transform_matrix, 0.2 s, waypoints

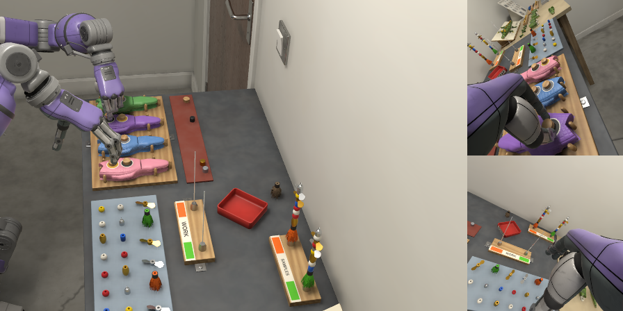R 521 -255 302, 0 0 -100, 100 0 0, 96, tips 15 -12 123, 21 106 124, 4 106 125, -13 107 122. L 450 173 64, 0 0 -100, -50 86 0, 7, tips 15 -30 124, 16 -59 126, 7 -45 63, -10 -43 56. Base. Camera 828 -1165 1088, -2 76 -65, 100 7 6
right matrix: 0.000 1.000 0.001 0.521 1.000 0.000 0.000 -0.255 0.000 0.001 -1.000 0.302; gripper: 0.096; thumb: 0.015 -0.012 0.123; index: 0.021 0.106 0.124; middle: 0.004 0.106 0.125; ring: -0.013 0.107 0.122
left matrix: -0.864 -0.503 0.002 0.450 -0.503 0.864 -0.002 0.173 -0.001 -0.002 -1.000 0.064; gripper: 0.007; thumb: 0.015 -0.030 0.124; index: 0.016 -0.059 0.126; middle: 0.007 -0.045 0.063; ring: -0.010 -0.043 0.056
base: 0.000 0.000 0.000

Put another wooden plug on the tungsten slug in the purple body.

left matrix: -0.865 -0.502 -0.006 0.450 -0.502 0.865 -0.002 0.173 0.006 0.002 -1.000 0.059; gripper: 0.000; thumb: 0.016 -0.042 0.120; index: 0.017 -0.048 0.122; middle: 0.006 -0.045 0.063
